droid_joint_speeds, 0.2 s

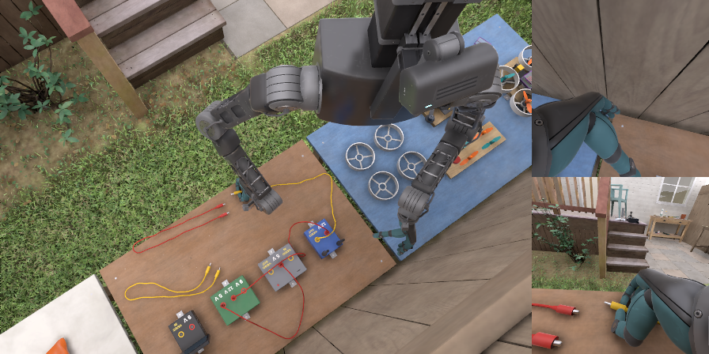R joints -12 45 -42 95 23 -101 -146, 159 -425 -5, 11 -44 -89, -97 -26 1, 1, tips 19 36 104, 19 58 106, 6 44 65, -10 42 58. L joints -9 23 -33 124 -4 -82 116, 396 106 173, 25 -58 -78, -44 -78 44, 96, tips 15 12 123, 21 -106 124, 4 -106 125, -13 -107 122. Torso joints 546. Base. Camera 545 -295 1530, -28 -1 -96, 2 100 -2

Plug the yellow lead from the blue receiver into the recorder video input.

[-0.04, 0.09, 0.04, 0.17, 0.05, -0.09, 0.03, 1.00, 0.014, 0.078, -0.058, 0.017, -0.067, -0.052, 0.000, 0.001, 0.001, 0.000, -0.004, -0.002, 0.01, -0.01, -0.01, -0.01, 0.00, 0.00, 0.00, 0.00, 0.000, 0.000, 0.000, 0.000, 0.000, 0.000, 0.000, 0.000, 0.000, 0.000, 0.000, 0.000, 0.001, 0.000, 0.000, 0.00]
